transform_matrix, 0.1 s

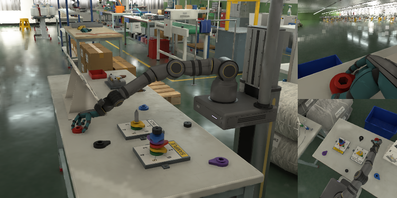R 790 -32 11, 55 48 -68, 66 -75 1, 31, tips 14 9 105, 13 69 106, 5 38 53. Base. Camera 942 1252 585, -34 -88 -32, -93 36 0
matrix: 0.507 0.664 0.550 0.790 0.455 -0.748 0.483 -0.032 0.732 0.005 -0.681 0.011; gripper: 0.031; thumb: 0.014 0.009 0.105; index: 0.013 0.069 0.106; middle: 0.005 0.038 0.053
base: 0.000 0.000 0.000

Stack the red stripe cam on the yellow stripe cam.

matrix: 0.515 0.651 0.558 0.789 0.446 -0.759 0.474 -0.032 0.732 0.005 -0.682 0.032; gripper: 0.017; thumb: 0.014 0.020 0.104; index: 0.014 0.058 0.105
